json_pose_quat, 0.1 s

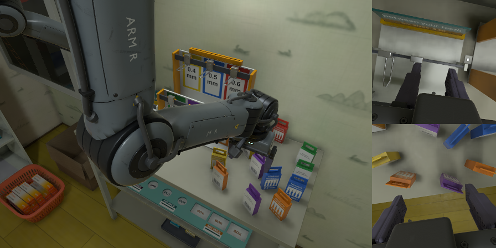R 374 -226 192, 13 3 -99, 26 -97 0, 94. L 408 367 147, 39 10 -92, 24 -97 0, 40. Base. Camera -98 -459 753, 52 55 -65, 72 -69 -1
{"right": {"position": [0.374, -0.226, 0.192], "rotation": [0.008, -0.989, -0.129, -0.068], "gripper": 0.094}, "left": {"position": [0.408, 0.367, 0.147], "rotation": [0.026, -0.972, -0.119, -0.202], "gripper": 0.040}, "base": [0.000, 0.000, 0.000]}

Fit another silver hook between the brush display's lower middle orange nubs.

{"right": {"position": [0.374, -0.226, 0.191]}, "left": {"position": [0.407, 0.395, 0.124], "rotation": [0.027, -0.971, -0.119, -0.206]}}
